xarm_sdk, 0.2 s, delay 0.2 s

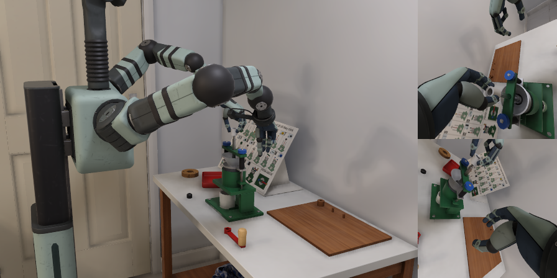R 503 -195 276, -1 1 -100, 74 67 0, 42, tips 13 12 104, 20 66 105, 5 67 105, -8 34 55. L 513 17 299, 1 0 -100, -78 63 -1, 16, tips 13 -24 104, 20 -52 105, 5 -53 105, -8 -35 47. Base. Camera -131 -1227 609, 39 89 -24, 92 -40 0
right.set_servo_cartesian([503.3, -195.4, 276.3, -179.7, -0.7, 132.3])
right.set_gripper_position(440)
right.move_thumb(12.7, 12.1, 104.1)
right.move_index(20.3, 66.1, 105.1)
right.move_middle(5.0, 66.7, 105.2)
right.move_ring(-8.1, 33.8, 55.1)
left.set_servo_cartesian([512.6, 16.5, 299.1, -179.6, 0.3, -129.0])
left.set_gripper_position(169)
left.move_thumb(13.0, -23.8, 104.1)
left.move_index(20.1, -52.2, 104.6)
left.move_middle(5.0, -52.5, 105.2)
left.move_ring(-8.2, -35.5, 47.3)
base.move(0.0, 0.0, 0.0)

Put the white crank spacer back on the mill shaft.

right.set_servo_cartesian([464.4, -244.3, 242.4, -179.9, -0.6, 148.8])
right.set_gripper_position(438)
right.move_thumb(12.8, 11.8, 104.1)
right.move_index(20.1, 66.9, 105.0)
right.move_middle(5.0, 66.8, 105.2)
right.move_ring(-8.1, 33.5, 54.4)
left.set_servo_cartesian([512.9, 15.8, 286.6, -179.3, 0.9, -129.0])
left.set_gripper_position(14)
left.move_thumb(13.9, -41.3, 99.3)
left.move_index(18.6, -45.2, 102.8)
left.move_middle(4.8, -43.6, 101.4)
left.move_ring(-8.1, -34.7, 48.0)
base.move(0.0, 0.1, 0.0)
